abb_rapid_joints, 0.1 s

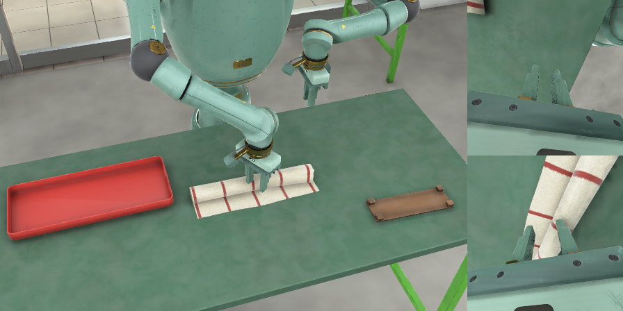R joints 87 18 -114 77 -112 73 -76, 499 -104 57, -1 0 -100, -89 -45 1, 36. L joints 69 40 -86 128 104 -112 28, 326 133 139, -1 0 -100, -99 10 1, 20. Torso joints 379. Base. Camera 1360 -516 1104, -66 27 -70, 37 93 0
T_ROB_R: MoveAbsJ [86.6,17.9,-114.2,76.8,-112.3,73.4,-76.2], vmax, fine, tool0;
T_ROB_R: g_MoveTo 35.8;
T_ROB_L: MoveAbsJ [69.4,40.0,-86.0,128.1,104.1,-112.2,27.7], vmax, fine, tool0;
T_ROB_L: g_MoveTo 19.9;
Set_torso [378.7];
Set_base [0.0,0.0,0.0];

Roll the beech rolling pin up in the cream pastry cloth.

T_ROB_R: MoveAbsJ [88.4,20.0,-114.5,83.3,-114.1,73.8,-71.7], vmax, fine, tool0;
T_ROB_L: MoveAbsJ [69.4,40.0,-86.0,128.2,104.1,-112.2,27.8], vmax, fine, tool0;
